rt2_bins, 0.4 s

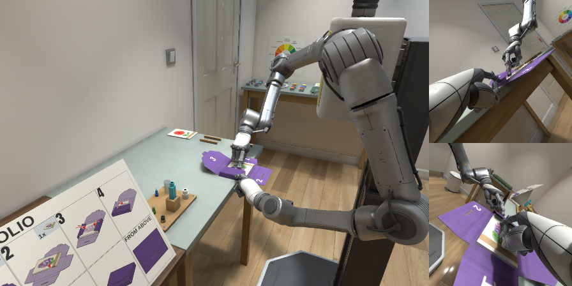R 412 -53 800, -1 23 -97, -2 97 23, 0, tips 27 86 102, 31 120 131, 5 43 70, -11 41 63. L 350 109 773, 55 -38 -74, -61 42 -67, 0, tips 27 -86 101, 31 -121 130, 5 -43 69, -10 -41 63. Base. Camera 61 962 1398, 39 -82 -41, -90 -43 1

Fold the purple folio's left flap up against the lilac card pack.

0 129 128 131 128 128 128 255 128 128 128 128 127 128 128 128 128 128 128 128 126 144 135 128 128 128 255 128 128 128 128 128 129 128 128 128 128 128 128 128 128 128
